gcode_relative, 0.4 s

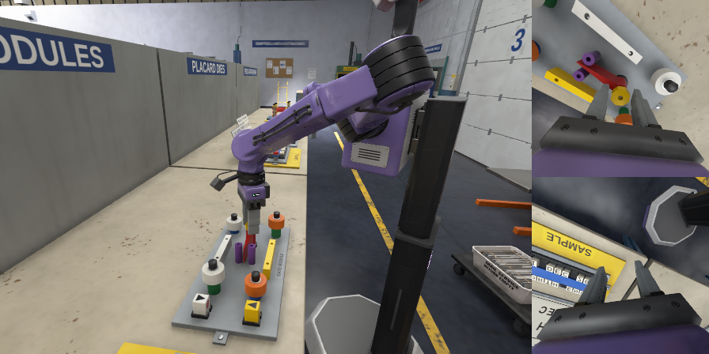R 459 -240 1032, 0 0 -100, -90 43 0, 50. L 231 497 937, 0 0 -100, 82 -57 0, 41. Base. Camera -170 977 1307, 56 -75 -35, -80 -60 2

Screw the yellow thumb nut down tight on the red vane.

T2 G91 G1 X-0.2 Y-0.1 Z-0.4 A-0.2 B-0.2 C44.8 S40.6
